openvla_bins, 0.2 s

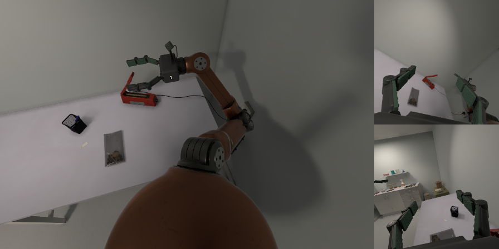R -216 -188 620, -98 17 -1, -16 -87 46, 114. L -534 221 269, -5 -81 59, 90 -29 -32, 119. Camera 933, 0 -52 -85

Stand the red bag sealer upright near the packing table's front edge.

130 119 140 128 138 127 194 136 115 151 123 126 138 194
